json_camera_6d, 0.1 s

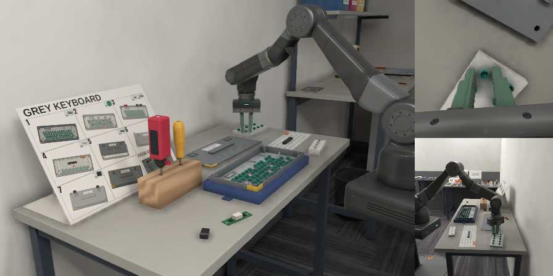R 160 -39 1601, 3 96 28, -100 0 8, 20. Base. Camera 448, -2 -96 -28
{"arm": {"position": [0.160, -0.039, 1.601], "rotation": [-0.076, 0.284, -0.956, -0.997, 0.003, 0.080], "gripper": 0.020}, "base": [0.000, 0.000, 0.000]}

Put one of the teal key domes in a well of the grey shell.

{"arm": {"position": [0.161, -0.039, 1.600], "rotation": [-0.076, 0.283, -0.956, -0.997, -0.005, 0.078], "gripper": 0.010}, "base": [0.000, 0.000, 0.000]}
